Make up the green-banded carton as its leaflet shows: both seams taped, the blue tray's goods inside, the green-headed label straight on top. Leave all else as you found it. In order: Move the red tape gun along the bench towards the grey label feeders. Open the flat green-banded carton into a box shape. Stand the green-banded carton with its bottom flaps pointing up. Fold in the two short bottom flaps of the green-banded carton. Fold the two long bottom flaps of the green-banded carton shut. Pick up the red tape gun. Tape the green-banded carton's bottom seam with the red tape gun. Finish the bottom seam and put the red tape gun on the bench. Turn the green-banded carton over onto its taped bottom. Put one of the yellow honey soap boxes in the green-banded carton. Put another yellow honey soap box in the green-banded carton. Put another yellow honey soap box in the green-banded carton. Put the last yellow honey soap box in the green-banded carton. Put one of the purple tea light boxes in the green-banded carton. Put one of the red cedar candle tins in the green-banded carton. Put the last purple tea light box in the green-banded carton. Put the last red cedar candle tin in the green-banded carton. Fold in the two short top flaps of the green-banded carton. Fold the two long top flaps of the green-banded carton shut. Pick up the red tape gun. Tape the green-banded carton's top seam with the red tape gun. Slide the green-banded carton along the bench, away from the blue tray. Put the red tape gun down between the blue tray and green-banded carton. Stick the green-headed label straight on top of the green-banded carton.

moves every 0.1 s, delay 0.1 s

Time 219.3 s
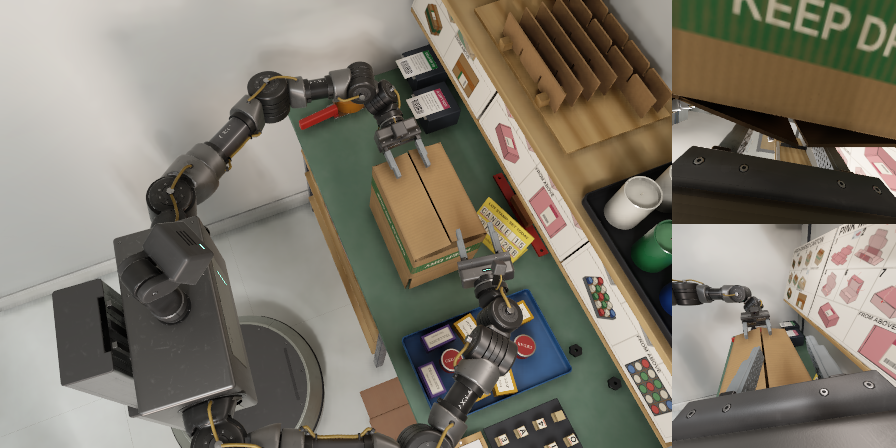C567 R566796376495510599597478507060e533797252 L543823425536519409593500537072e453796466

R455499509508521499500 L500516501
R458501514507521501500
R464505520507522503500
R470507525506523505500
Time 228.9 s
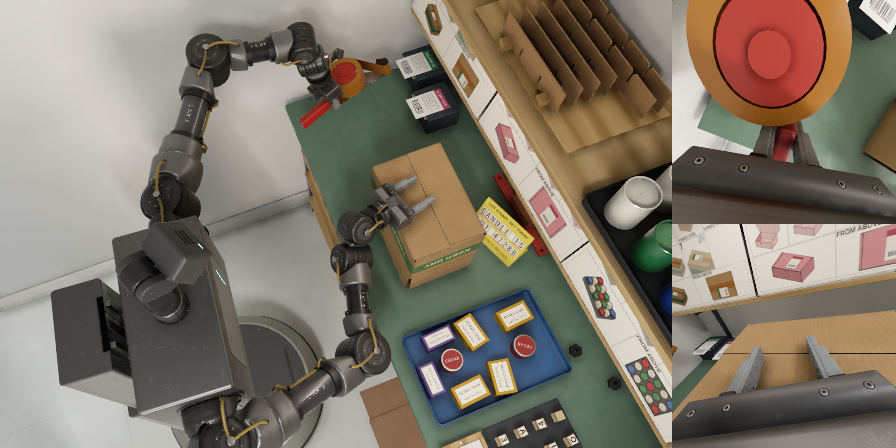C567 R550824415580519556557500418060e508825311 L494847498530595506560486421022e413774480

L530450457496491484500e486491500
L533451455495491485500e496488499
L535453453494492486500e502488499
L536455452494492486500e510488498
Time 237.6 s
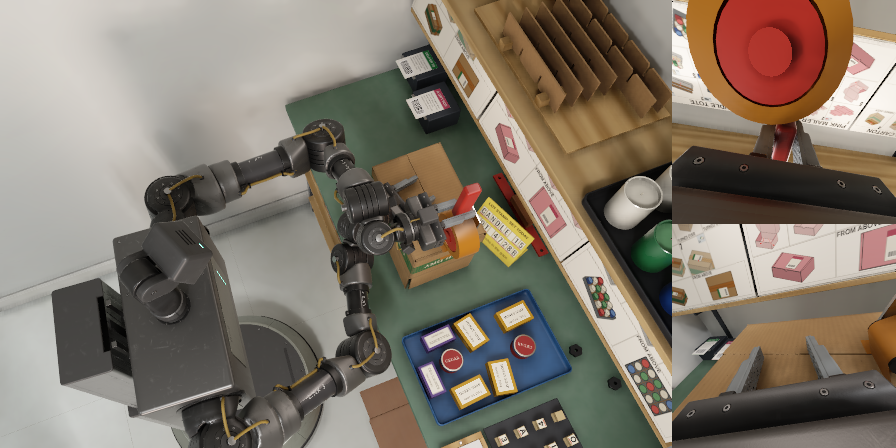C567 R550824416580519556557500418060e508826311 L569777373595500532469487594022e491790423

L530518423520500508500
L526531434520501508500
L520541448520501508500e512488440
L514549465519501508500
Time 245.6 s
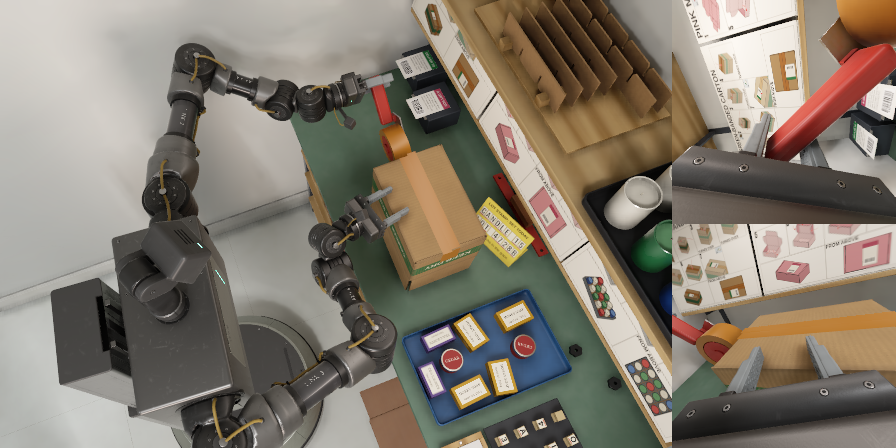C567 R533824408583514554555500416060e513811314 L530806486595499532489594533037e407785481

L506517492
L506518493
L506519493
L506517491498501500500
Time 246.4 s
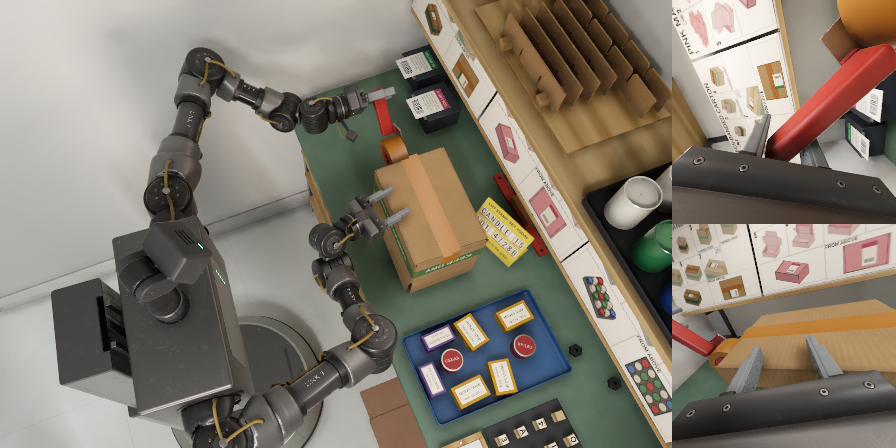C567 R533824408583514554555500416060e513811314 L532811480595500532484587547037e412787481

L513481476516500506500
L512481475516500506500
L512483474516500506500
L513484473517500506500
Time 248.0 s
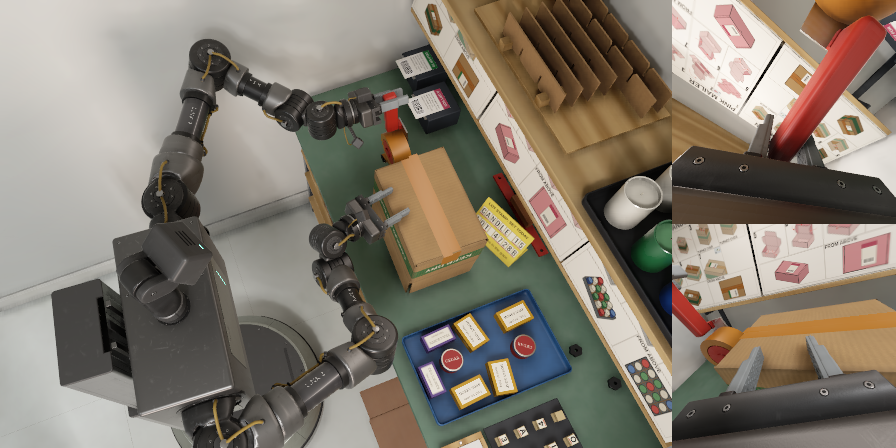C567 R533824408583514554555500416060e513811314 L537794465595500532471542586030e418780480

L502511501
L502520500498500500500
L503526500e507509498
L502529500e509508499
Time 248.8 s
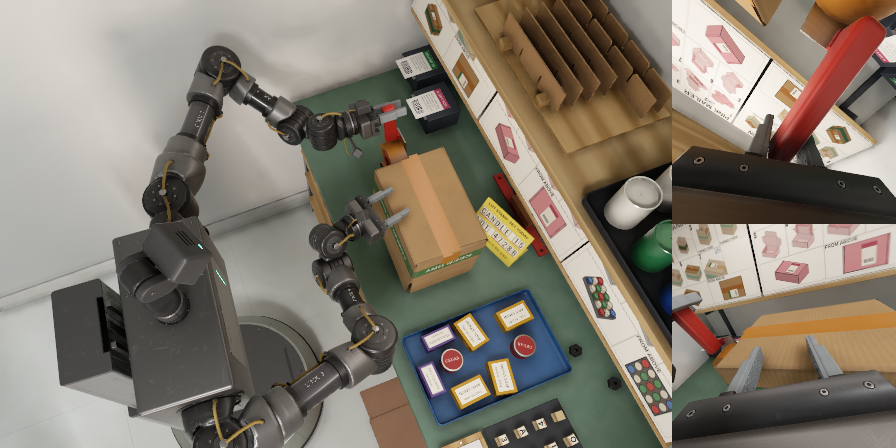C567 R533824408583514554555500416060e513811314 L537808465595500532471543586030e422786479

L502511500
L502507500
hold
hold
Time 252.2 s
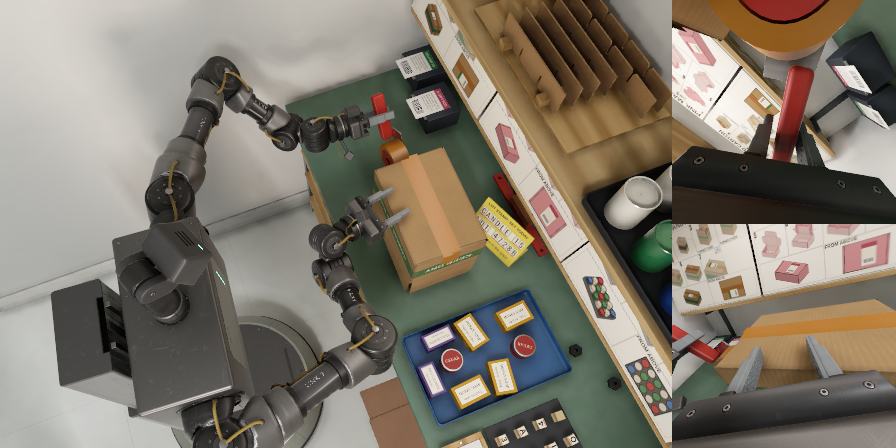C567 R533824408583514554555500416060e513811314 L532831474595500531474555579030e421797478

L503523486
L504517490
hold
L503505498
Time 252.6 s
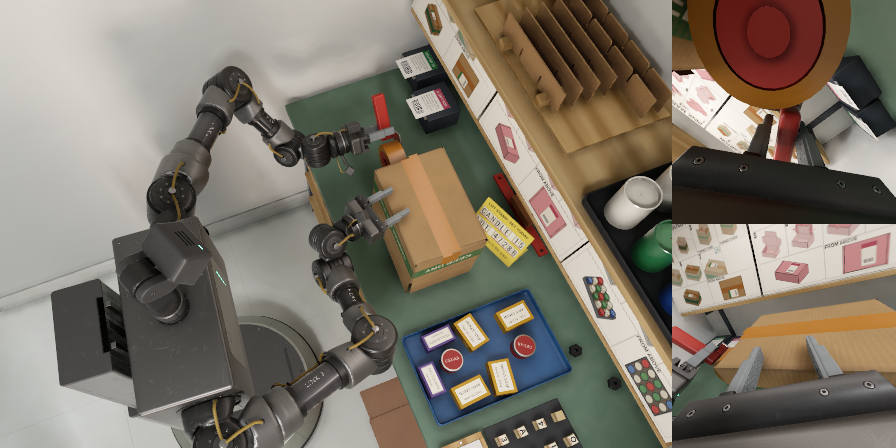C567 R533824408583514554555500416060e513811314 L532838469595500532473555579031e426801476

hold
L502502501499500500470
hold
hold
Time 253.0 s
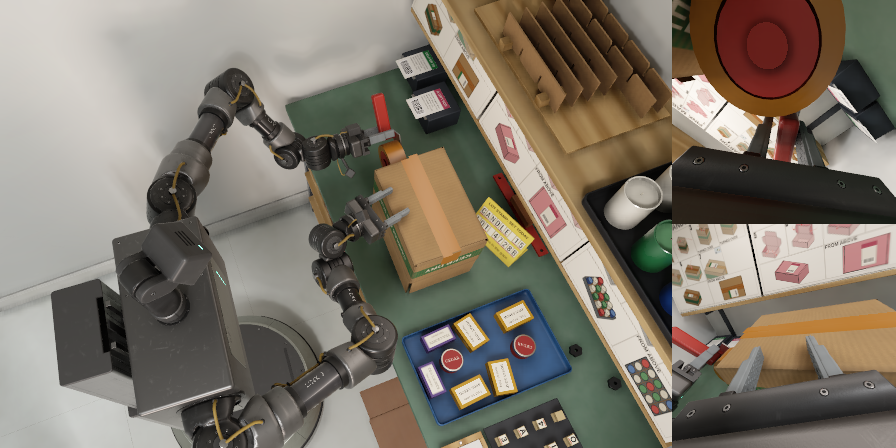C567 R533824408583514554555500416060e513811314 L532839469595500532474556578030e426801476

hold
L503502500
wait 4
Le492510499
Le485515499
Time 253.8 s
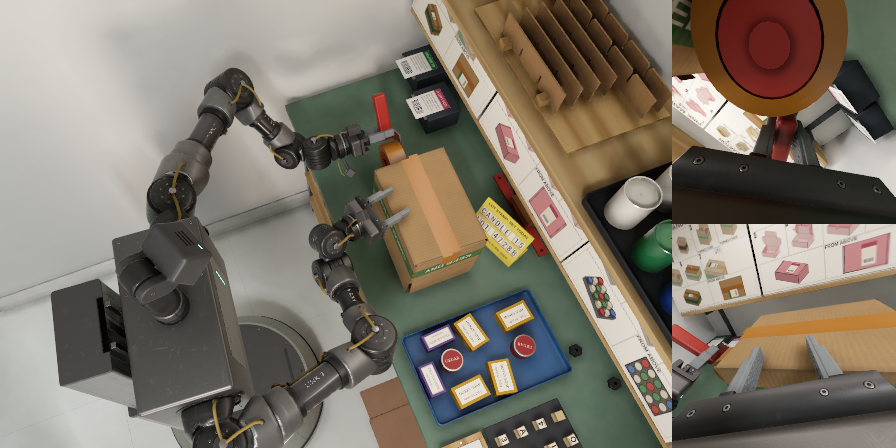C567 R533824408583514554555500416060e513811314 L532838469595500532474557578022e425802476

Le483519498
Le484517498
Le485518497
Le485519496
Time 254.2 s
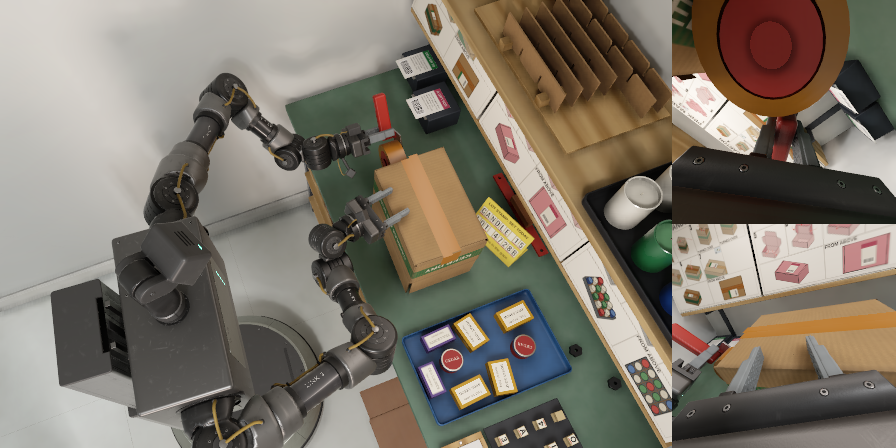C567 R533824408583514554555500416060e513811314 L532838469595500532474557578022e420809476

Le486518496
Le487518495
Le487518494
Le487519493
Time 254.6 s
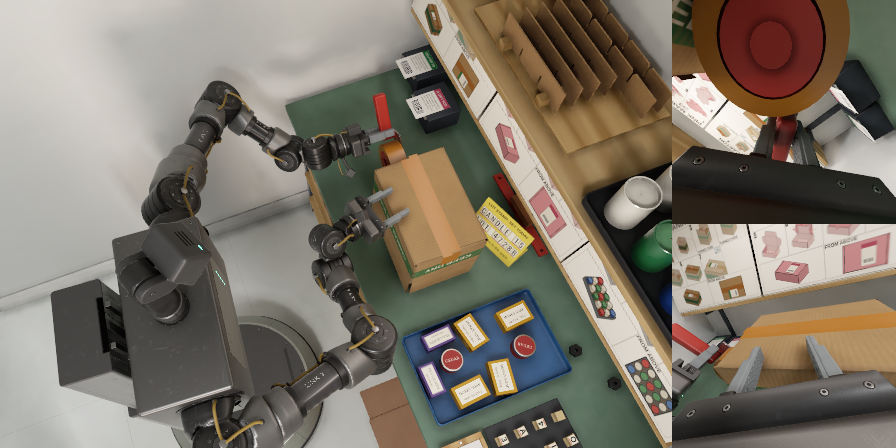C567 R533824408583514554555500416060e513811314 L532838469595500532474557578022e415816474

Le488520492
Le488521492
Le489522490
Le489523489
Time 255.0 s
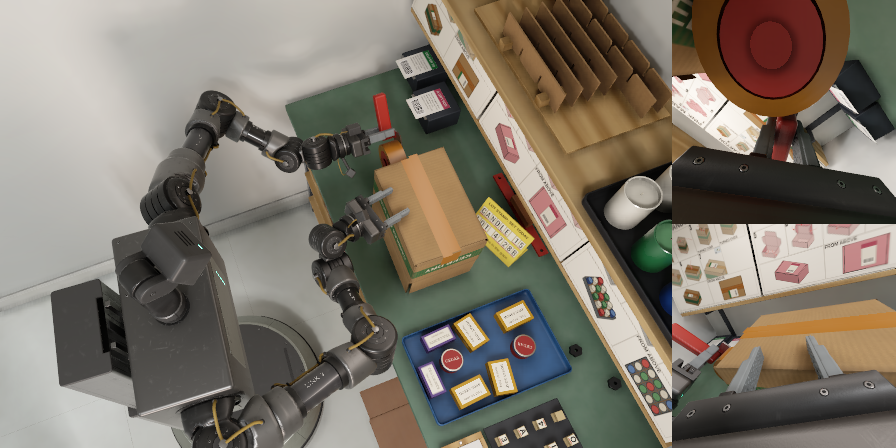C567 R533824408583514554555500416060e513811314 L532838469595500532474557578022e410823471

Le490524487
Le490525486
Le492521487
hold
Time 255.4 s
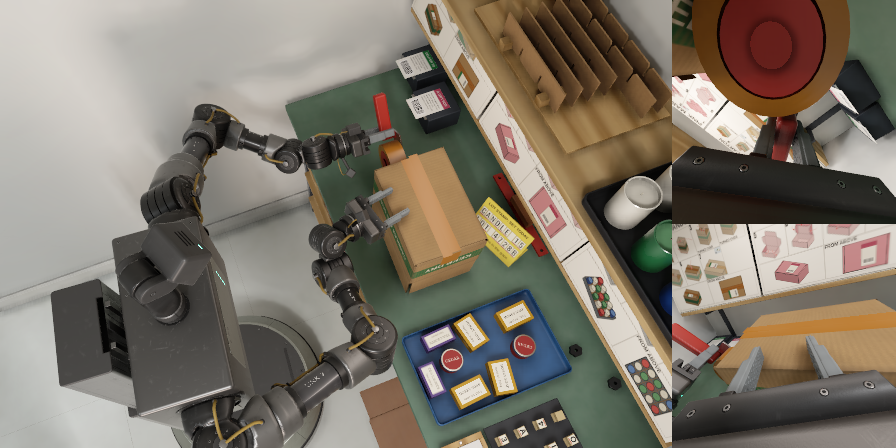C567 R533824408583514554555500416060e513811314 L532838469595500532474557578022e407831467

hold
hold
L502494504
L502482507
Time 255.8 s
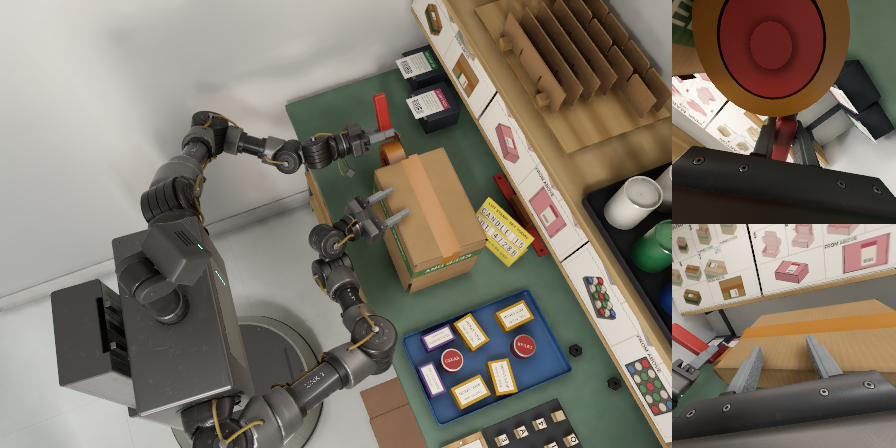C567 R533824408583514554555500416060e513811314 L532838469595501532474556578022e406832466

L503466508501500500500
L504456506
L506449504
L507446503500501500500
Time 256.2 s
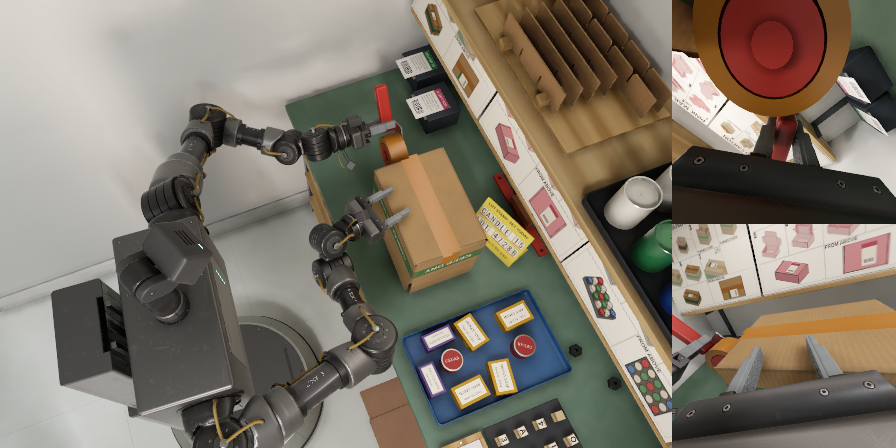C567 R533824408583514554555500416060e513811314 L533825471595500532473555579022e406825470

L507444502
L507446500501501500500
L507448497501500500500e511475510
L508449492502500500500e515478508
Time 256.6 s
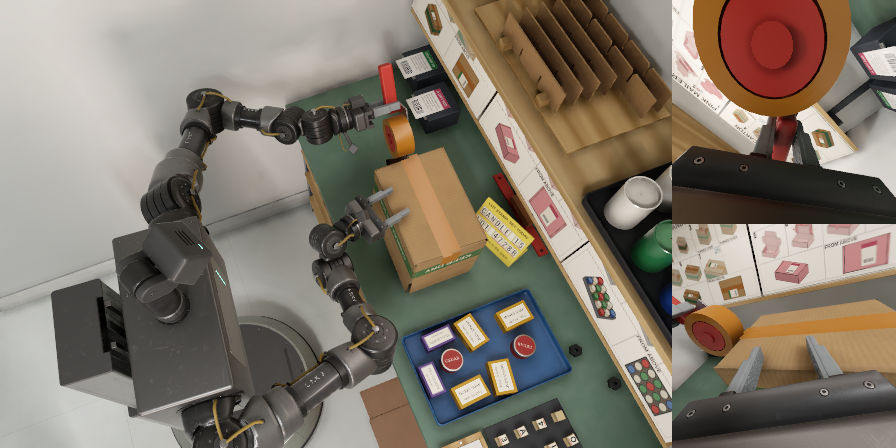C567 R533824408583514554555500416060e513811314 L535803471595500531474553580022e409815475

L509451487503500501500e519480506
L511453482504501501500e523483504
L512456479505500502500
L512461475505500502500
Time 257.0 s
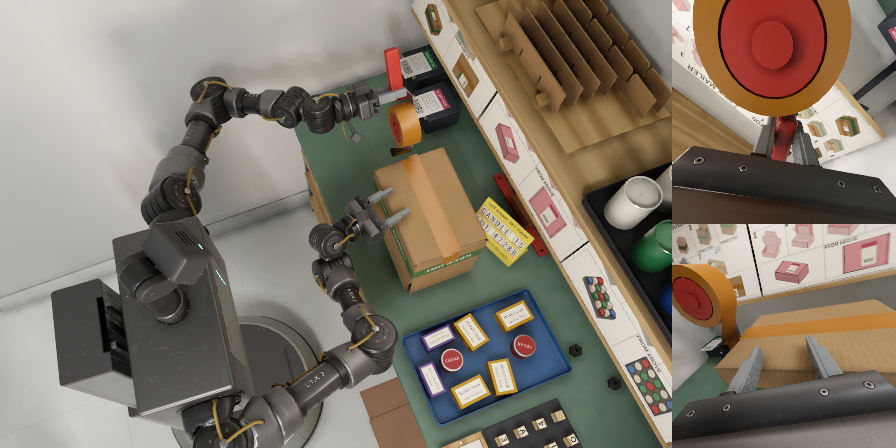C567 R533824408583514554555500416060e513811314 L538784464595500531473548584022e418808476

L514468470506500502500
L515476466507500502500
L517486461508501503500
L518493461508500503500
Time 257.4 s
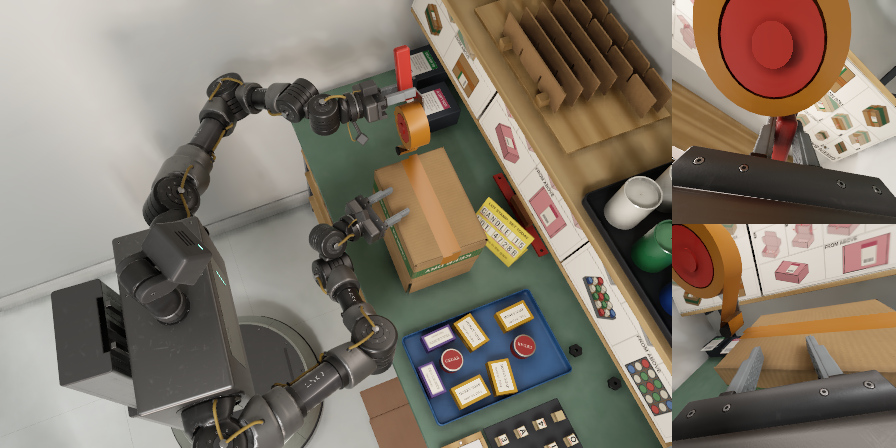C567 R533824408583514554555500416060e513811314 L542774451595500531471538588022e432805474

L517501463507500503500e535501488
L514506469505500502500
L509512481503501501500
L505516493
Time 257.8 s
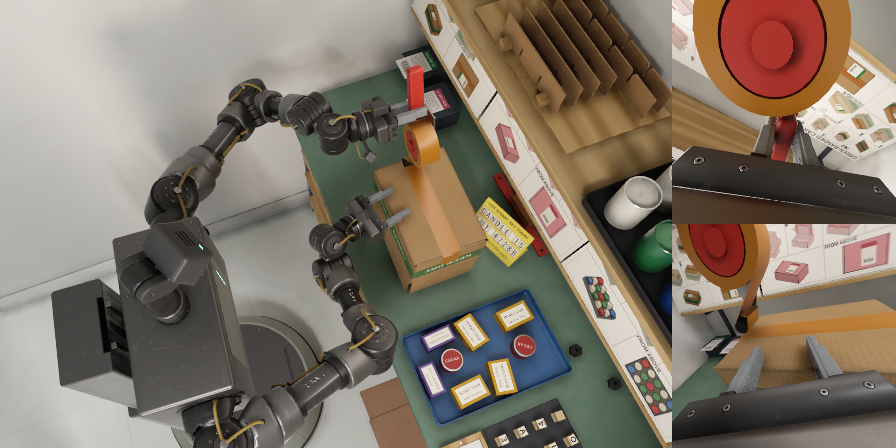C567 R534824407583514554555500416060e513811314 L546774439595500531470530591022e443807469

L500513508499500500500
L495507520497500499500
L492507530495500499500
L490508537492500498500
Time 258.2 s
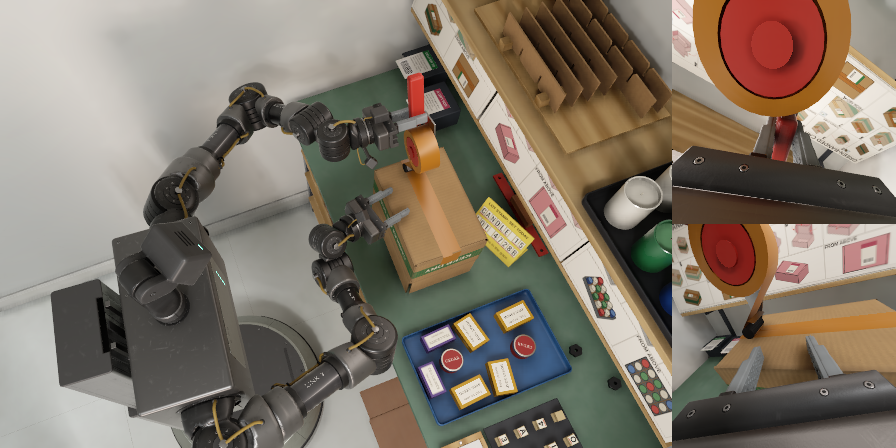C567 R533824407583514554555500416059e513811314 L545777442595499530471533590022e437808471

L488510545488500497500
L486513548484500495500e457493512
L487516546482500494500
L488518540481500494500
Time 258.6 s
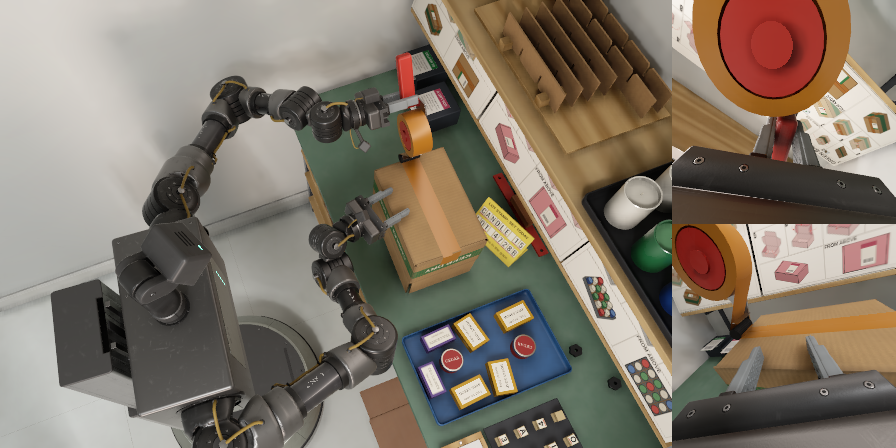C567 R533824408583514554555500416060e513811314 L539781460595500530474552581022e422806476

L490517534481500493500
L491519531482499494500
L492522529482499494500
L492524528481499493500
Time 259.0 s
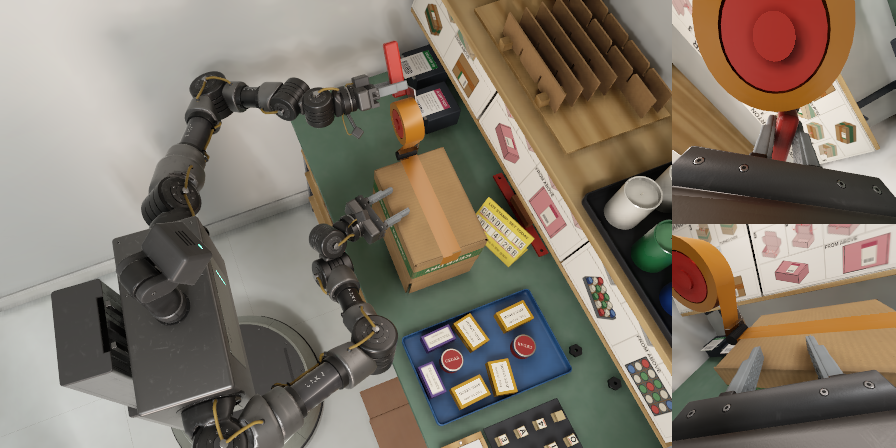C567 R533824408583514554555500416060e513811314 L536787470595500530478569569022e411806477

L493527526480500493500
L494528524480499493500
L495529522480499493500
L495530520480499493500e488505498
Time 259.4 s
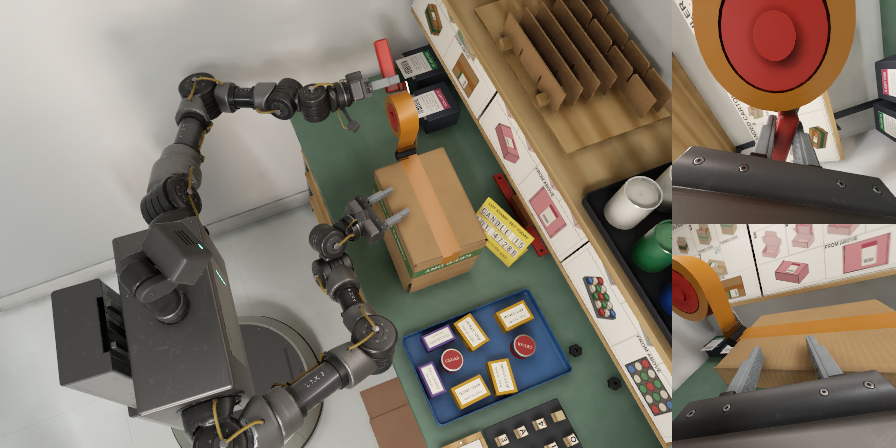C567 R533824408583514554555500416060e513811314 L533796479595500531484586549022e405808477

L496531518480500493500e489505498
L496531517481500493500
L497534514481500493500
L498534512481499493500
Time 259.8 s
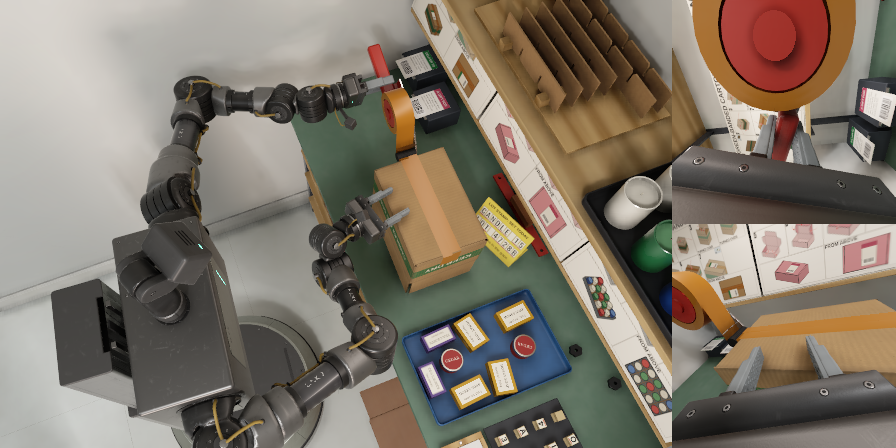C567 R533824408583514554555500416060e513811314 L530808486595500531492596526022e401811476

L499534510480499493500
L500534508480500493500
L500534506480500493500
L501533504482500494500
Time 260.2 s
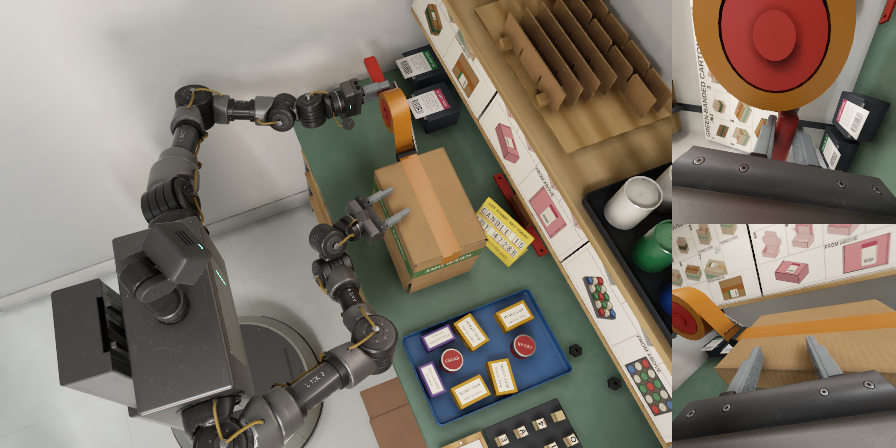C567 R533824408583514554555500416060e513811314 L529820489595500531500600501022e400818473

L502523502487500496500
hold
L502502500
hold
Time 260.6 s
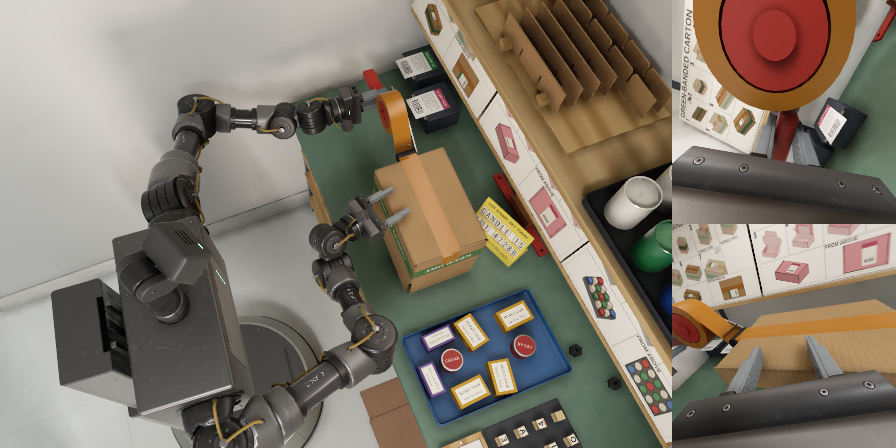C567 R533824408583514554555500416060e513811314 L529827490595500531504599487022e400822472

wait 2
L503501498
L504503497
L504506496
L504511497e503504499
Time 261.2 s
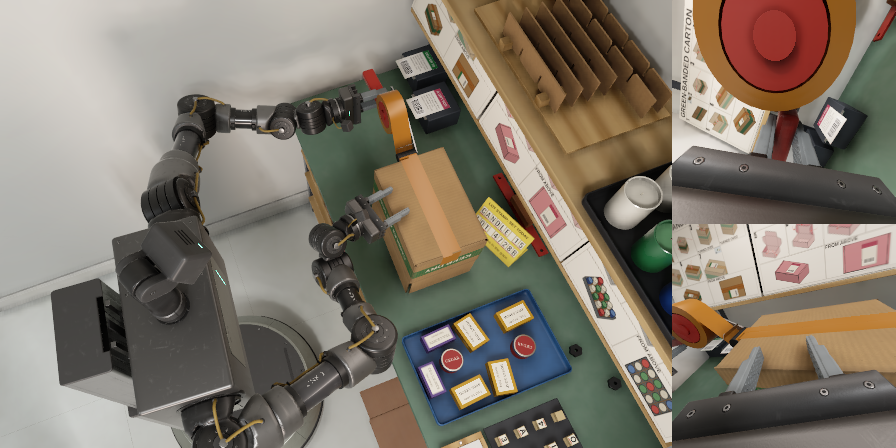C567 R533824408583514554555500416060e513811314 L529828490595500532504599487022e400822472

L504516497
L504520497
L504522497
L504524496
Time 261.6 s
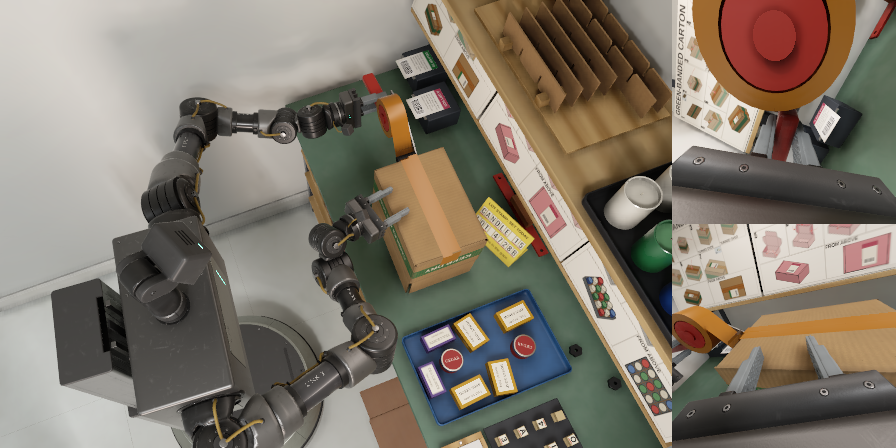C567 R533824408583514554555500416060e513811314 L529834490595500532504599487022e401825470

L503520496
L503518496
L503511496
hold
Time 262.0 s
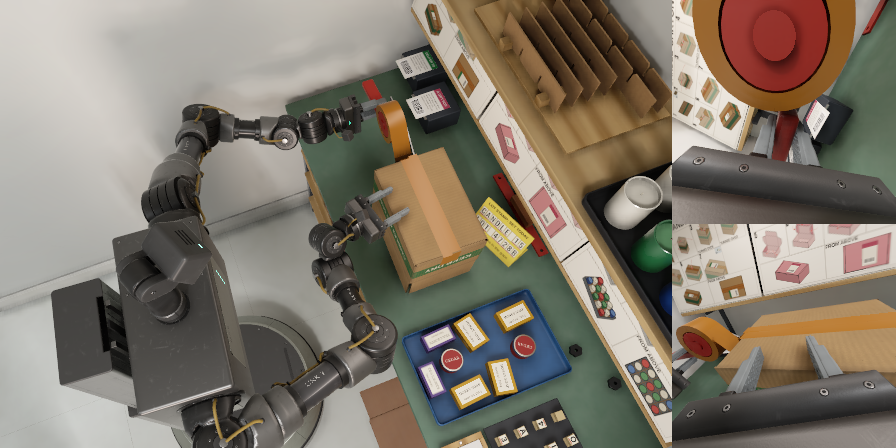C567 R533824408583514554555500416060e513811314 L529839490595500532504599487022e402829468

hold
L504489496507501503500
L504475496515501506500
L505465494519501507500
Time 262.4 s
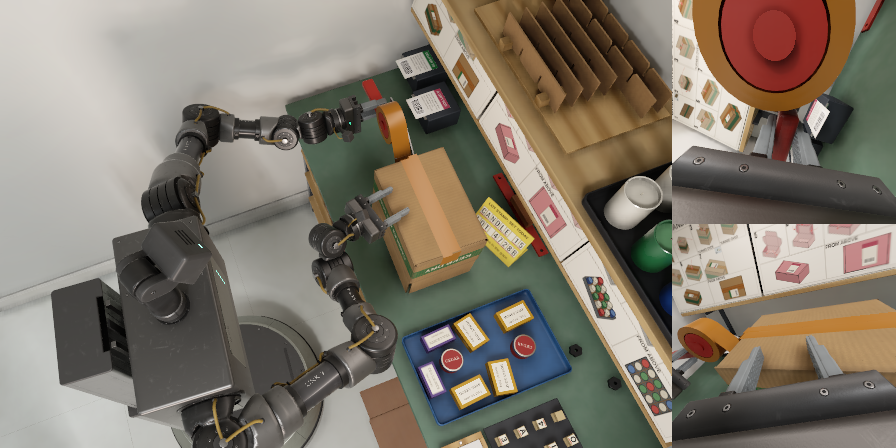C567 R533824408583514554555500416060e513811314 L530834489595500532500600500022e402826470

L505465492519501507500
L506465490519501507500e501478510
L507465488520501507500e502477510
L507466486519501507500e504481508
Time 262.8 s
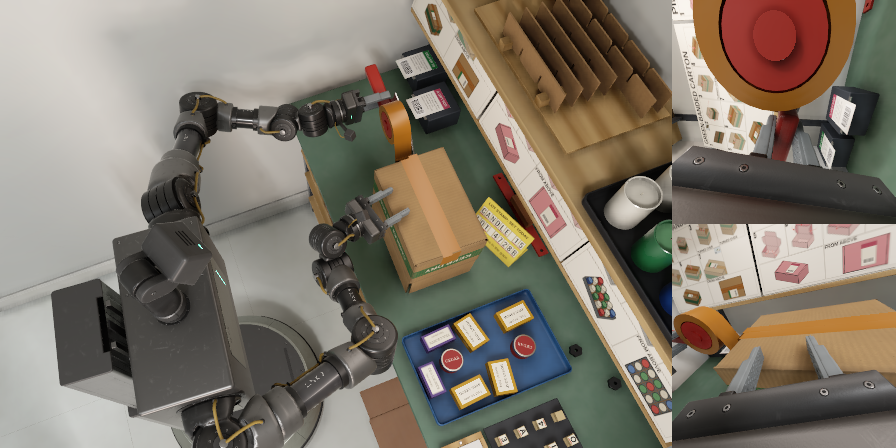C567 R533824408583514554555500416060e513811314 L531822486595500531492597524022e402818474

L508468485519501507500
L508470483518500507500
L509471481519500507500
L511473478519500506500
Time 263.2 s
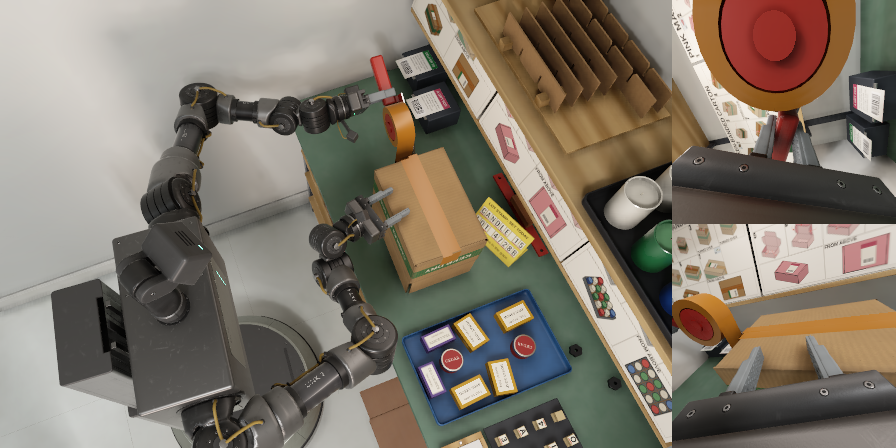C567 R533824408583514554555500416060e513811314 L533810479595501531484586548022e405814475

L512475476519501506500
L512478474519501507500
L511479476519500507500
L507482487515500506500
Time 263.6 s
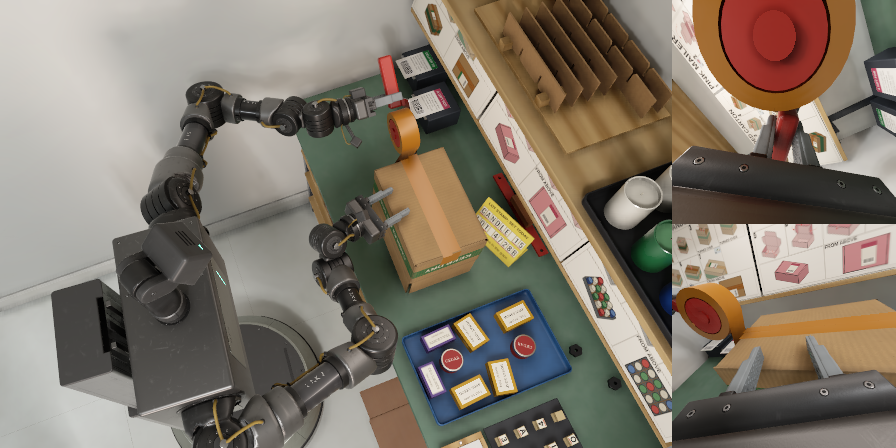C567 R533824408583514554555500416060e513811314 L536801470595500531477568570022e411813475

R501512499 L503487499512501506500
R501506499 L500497506512505514500
R500499498 L499509506514509524500
R496489494 L497515506516512530500
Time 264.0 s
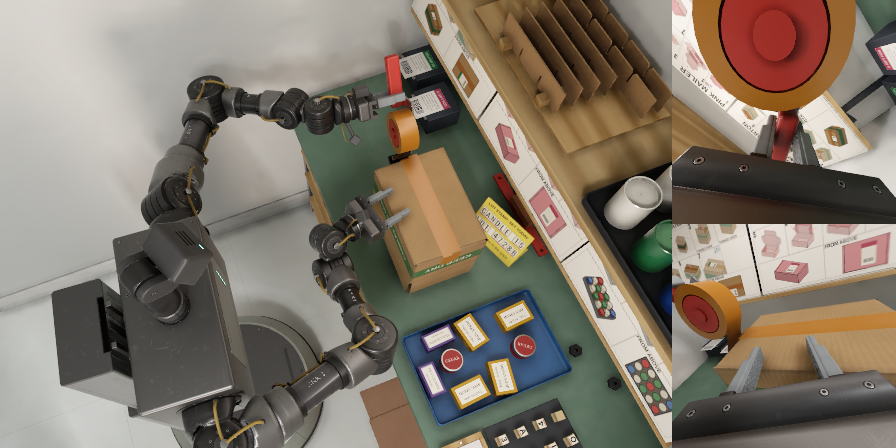C567 R533824408583515554555500416060e513810314 L536799470596511526472549583022e411806478

R494479487498498501510 L494517504517514532500
R501475476498491497500 L490515502518516531500
R512478468496483494500 L487515501518518530500
R519484465496480493500 L488515500516518526500
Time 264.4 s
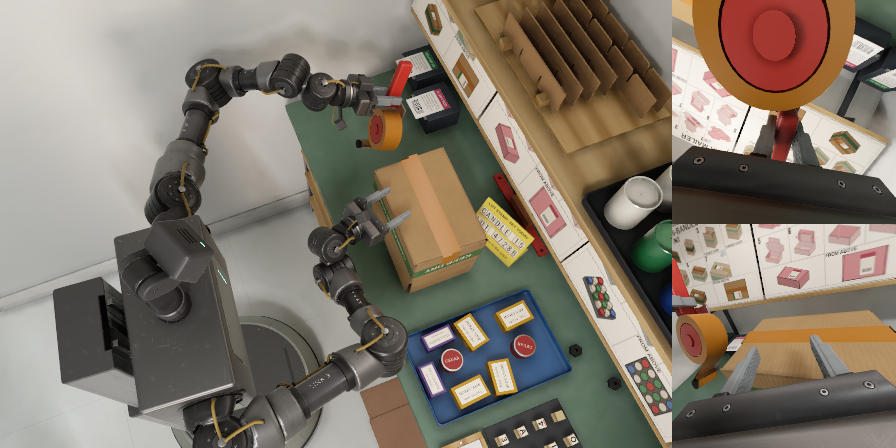C567 R534816399575516564565494425070e521807303 L532806472588547513480511597022e415795479

R519487466497480493500e508566413 L491514499515518523500
R516489468497481493500e500552422 L490513500514518520500
R514491468497482494500e502530429 L487513501513520519500
R515493467496482495500 L485514501513522518500e517483499
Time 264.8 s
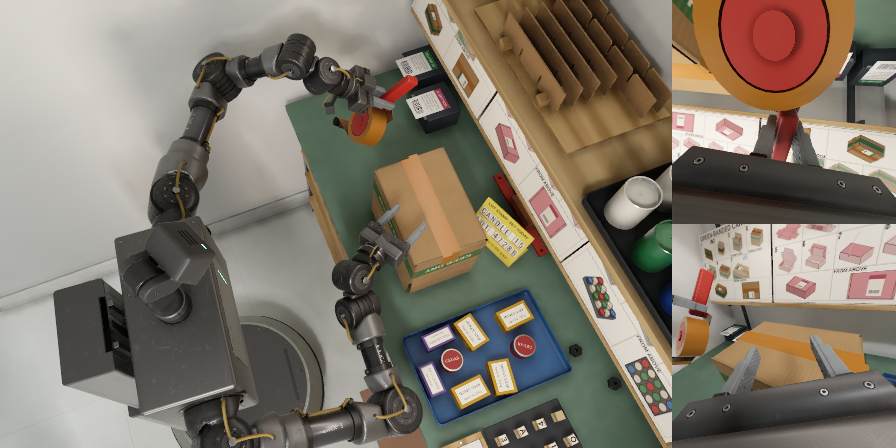C567 R540812389562514577578486440070e522827274 L529811472577564505501491600022e421790479

R516496465496481496500 L485514500514524518500e514476500
R519500460494478497500e515472434 L483517501516529520500e511468499
R520505458494476499500e510472435 L478519502516533520500e512465498
R522511458493476500500e505473440 L475521503516536520500e512466497
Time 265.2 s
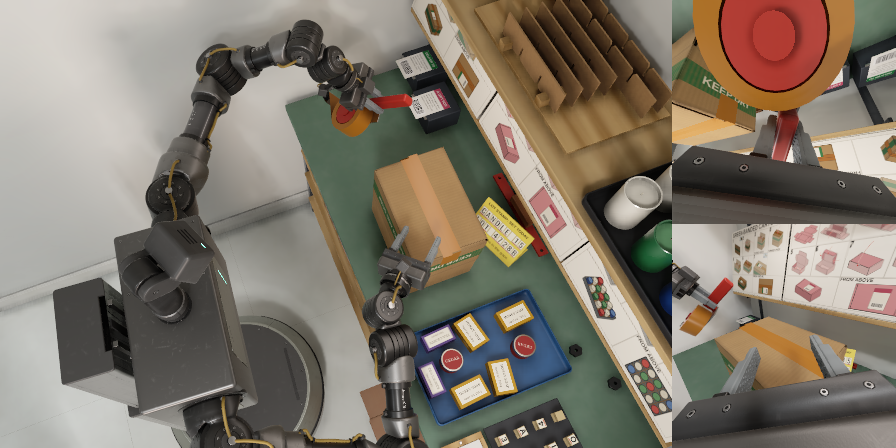C567 R547812373537517591592479467070e526819250 L522819473556583493547475585022e425780479

R523517461494476502500e502475451 L473522504516538518500e512467496
R523525465494476503500 L473524506515540517500e514467494
R524533471495476505500 L472524507514541515500e512470494
R525540479496477507500 L472525509513541514500e514472493
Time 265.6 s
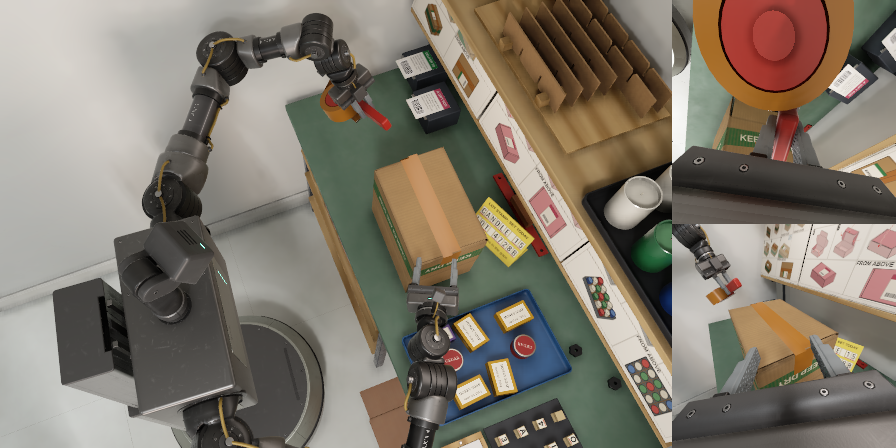C567 R555821360507525597598482497070e526811235 L512828475533593487586475544022e428769477

R525546485497479508500 L471528510512543513500e515474492
R523550493498481509500 L472530513511543511500e515479492
R521553500499483510500 L473530515509542509500e515490494
R520552506499485510500 L475530516508540507500e514499496
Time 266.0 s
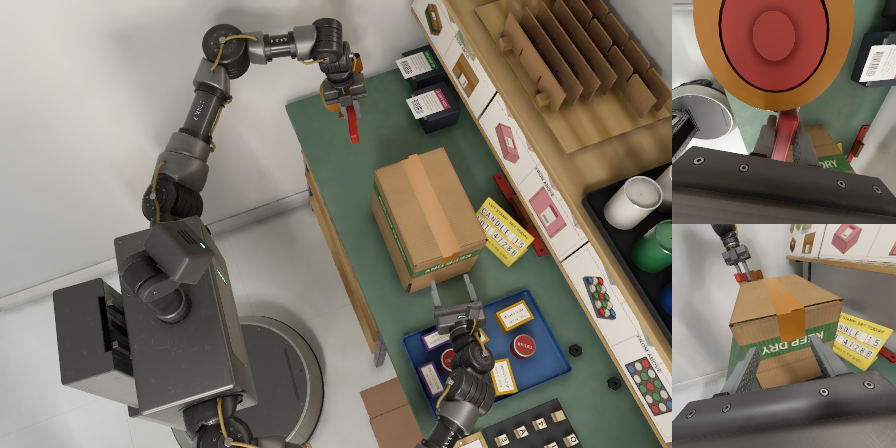C567 R563838358483526595598492519070e529810245 L503838480516598486598483495022e433761475

R518547508500488509500 L476532518508539506500e513503497
R511530506500492505500 L479535521508539505500e512509498
R505513502 L480538524507540504500
L483540527507539502500
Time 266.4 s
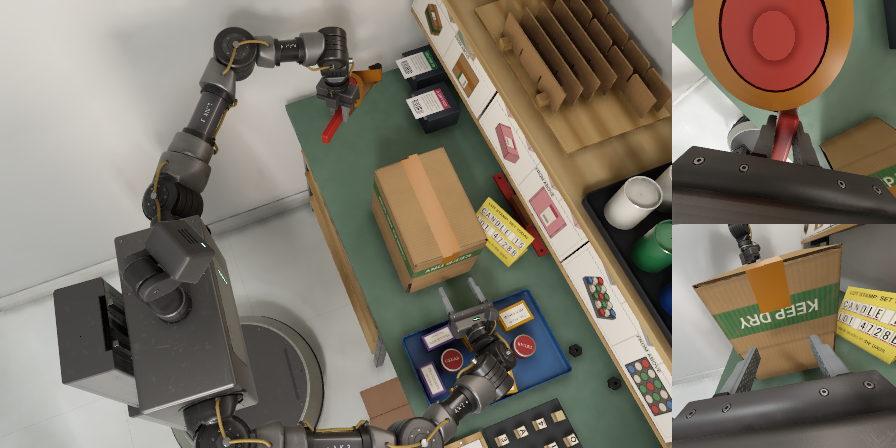C567 R568850360470524592595500531070e530809264 L494853489502599490579492440022e437765474

R500500498 L486542530507539500500e512523499
L491545535508538499500e512531499
Re501499495 L494546536507535499500e512538498
L497543526506523499500
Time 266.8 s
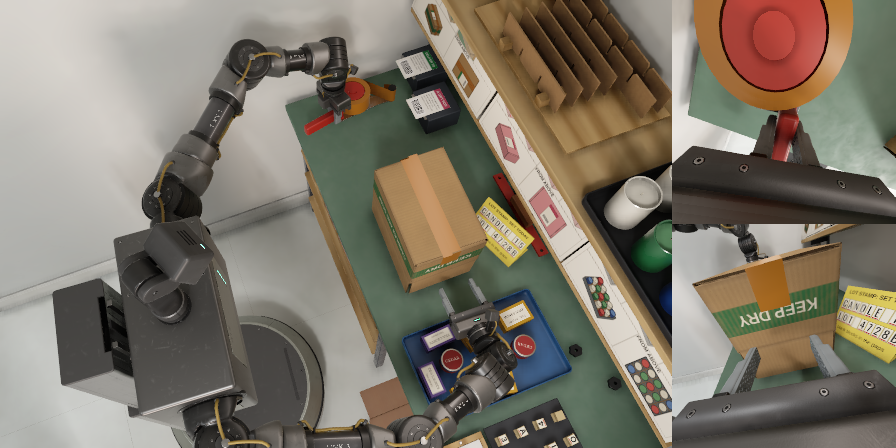C567 R568850360470524592595500531070e530809264 L492868500499600496546497411022e443775473

L498537512
L501526502502502498500
L501520499502500499526
L501511500
